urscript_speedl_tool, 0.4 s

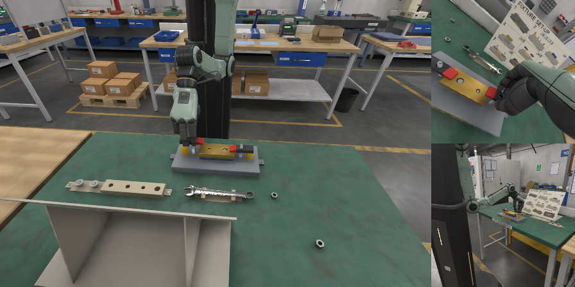R -81 415 550, 0 100 -1, -12 -1 -99, 23, tips 19 33 149, 31 75 150, 8 76 150, -13 51 67. Base. Camera 1367, 0 62 78, 100 0 0

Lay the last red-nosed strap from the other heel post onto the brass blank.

speedl(in_tool([-0.001, 0.000, 0.048, 0.00, 0.00, 0.00]), a=5)
rq_move(237)
set_thumb([0.000, 0.000, 0.000])
set_index([0.000, 0.000, 0.000])
set_middle([0.000, 0.000, 0.000])
set_ring([0.000, 0.000, 0.000])
set_base([0.000, 0.000, 0.000])
